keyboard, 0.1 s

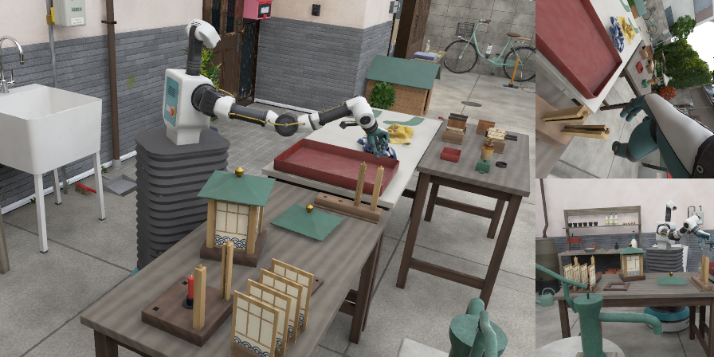R 531 716 1966, 38 91 -18, 45 -1 90, 46, tips 15 16 124, 24 77 125, 7 77 125, -10 40 66, -22 39 59. Base. Camera 1758, 3 40 91, 100 -8 0

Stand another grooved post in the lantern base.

> d4 f6 s2 l1
